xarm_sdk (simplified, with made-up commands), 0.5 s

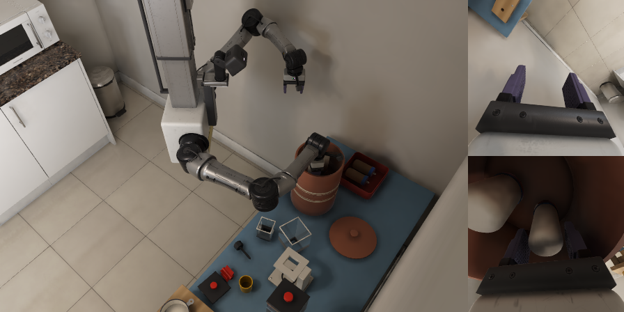R 562 -187 987, 0 0 -100, 15 -99 0, 58. L 470 169 1129, 0 -1 -100, -100 1 0, 64. Base. Camera 360 -1265 2432, -8 62 -78, 100 7 -5
right.set_servo_cartesian([562.2, -187.1, 987.0, -179.9, 0.0, 8.7])
right.set_gripper_position(526)
left.set_servo_cartesian([470.0, 169.4, 1129.0, -179.7, -0.3, -90.8])
left.set_gripper_position(576)
base.move(0.0, 0.0, 0.0)

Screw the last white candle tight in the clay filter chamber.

right.set_servo_cartesian([562.3, -186.6, 987.0, -179.9, 0.0, 11.3])
right.set_gripper_position(351)
left.set_servo_cartesian([469.8, 169.2, 1129.0, -179.7, -0.3, -90.8])
base.move(-0.1, 0.0, 0.0)
